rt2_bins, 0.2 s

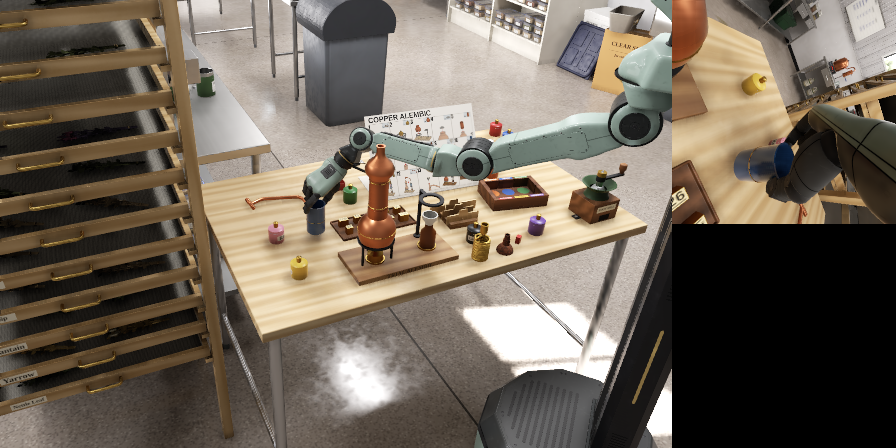R 902 93 121, 40 -15 -91, 36 93 0, 35, tips 19 18 149, 20 90 150, 8 53 78, -13 50 70. Base. Camera 151 1551 1133, 35 -76 -55, -90 -43 1

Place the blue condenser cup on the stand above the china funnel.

0 126 117 151 128 128 131 210 128 128 128 128 128 128 128 129 127 128 128 127 128 128 128
